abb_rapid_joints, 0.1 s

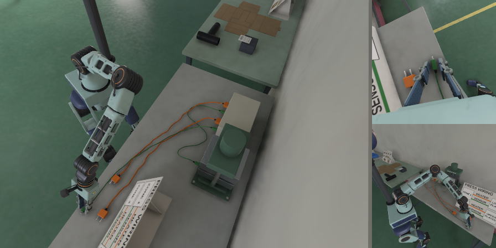R joints -9 67 -58 98 69 32 -1, 504 -375 25, 11 -41 -91, -97 -26 0, 29. Torso joints 381. Base. Camera 923 -224 1071, -37 40 -84, 66 74 6
MoveAbsJ [-8.8,67.3,-57.5,98.1,68.9,31.9,-1.3], vmax, fine, tool0;
g_MoveTo 28.9;
Set_torso [380.9];
Set_base [0.0,0.0,0.0];

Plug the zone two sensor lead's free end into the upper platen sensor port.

MoveAbsJ [-8.8,67.3,-57.6,97.9,68.8,32.0,-1.2], vmax, fine, tool0;
g_MoveTo 0.0;
Set_base [0.2,0.1,0.0];
